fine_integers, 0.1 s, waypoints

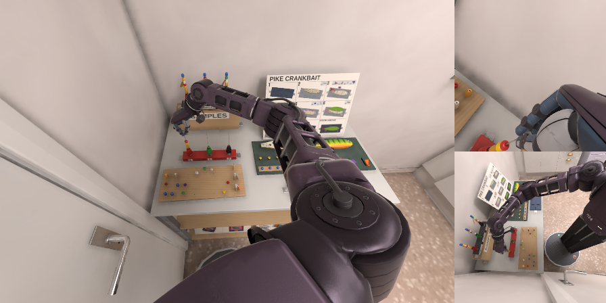R 579 -153 178, 0 0 -100, 57 82 0, 0, tips 13 33 105, 20 43 106, 6 45 106, -9 34 51, -18 34 47. Base. Head -34 54. Camera 112 -44 669, 49 -33 -81, -56 -83 0
57930,-15254,17795,-9358,-29948,42,0,1312,3341,10479,2036,4284,10550,566,4544,10637,-873,3417,5144,-1790,3400,4652,0,0,0,-5923,9424

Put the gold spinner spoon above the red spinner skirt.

57967,-15324,17483,-9451,-29936,45,0,1270,3932,10285,1918,4118,10541,525,4055,10417,-889,3417,5129,-1719,3308,4741,43,30,9,-5921,9424
